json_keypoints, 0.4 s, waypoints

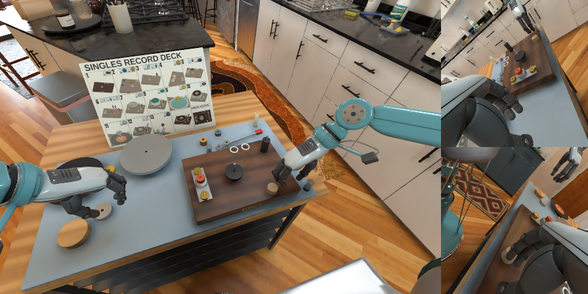R 361 -302 95, -2 -2 -100, 10 100 -2, 34, tips 15 22 124, 24 72 125, 7 71 125. L 387 151 173, 1 0 -100, -42 91 0, 34, tips 15 -22 124, 24 -71 125, 6 -71 125. Base. Head -18 49. Camera 142 -24 562, 63 -20 -75, -30 -95 0
{"right": {"points": [363.6, -299.3, 214.6, 358.6, -328.6, 95.2, 363.7, -274.8, 94.0], "thumb": [14.8, 22.3, 124.1], "index": [24.2, 71.5, 125.5], "middle": [6.5, 71.2, 125.3]}, "left": {"points": [386.1, 150.7, 292.5, 375.7, 175.6, 172.5, 398.5, 126.7, 172.5], "thumb": [15.2, -22.5, 123.9], "index": [24.3, -71.5, 125.1], "middle": [6.2, -71.3, 125.1]}, "base": [0.0, 0.0, 0.000], "head": [-0.310, 0.848]}

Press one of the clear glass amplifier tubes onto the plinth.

{"right": {"points": [357.4, -349.3, 213.7, 361.2, -376.6, 93.8, 351.2, -323.4, 93.6], "thumb": [15.0, 22.5, 124.1], "index": [24.2, 71.6, 125.5], "middle": [6.7, 71.7, 125.3]}, "left": {"points": [386.1, 150.8, 292.5, 375.6, 175.7, 172.5, 398.5, 126.7, 172.5], "thumb": [15.4, -22.3, 123.9]}, "base": [0.0, 0.1, 0.000]}
